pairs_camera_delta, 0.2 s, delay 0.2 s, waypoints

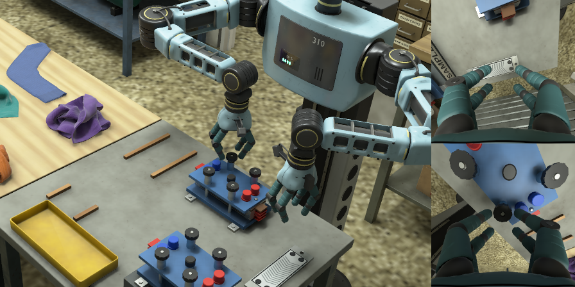R 39 18 1724, -9 81 58, -98 3 -20, 34, tips 18 -25 131, 19 25 131, -19 24 131, -19 -24 131. L 170 149 1508, -9 81 58, 86 -23 45, 37, tips 19 27 131, 19 -27 131, -19 -27 131, -19 27 131. Base. Camera 1125, 9 -81 -58

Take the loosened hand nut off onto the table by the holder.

R: position x=+12 y=+2 z=+0 rotation rx=-3.2 ry=+29.7 rz=+21.3 grip=-1 thumb thumb_x=+0 thumb_y=+0 thumb_z=+0 index index_x=+0 index_y=+1 index_z=+0 middle middle_x=+0 middle_y=+1 middle_z=+0 ring ring_x=+0 ring_y=-1 ring_z=+0 | L: position x=+0 y=+1 z=+0 grip=+1 thumb thumb_x=+0 thumb_y=+0 thumb_z=+0 index index_x=+0 index_y=-1 index_z=+0 middle middle_x=+0 middle_y=-1 middle_z=+0 ring ring_x=+0 ring_y=+1 ring_z=+0 | base forward=+0 left=+0 turn_left=+0.0
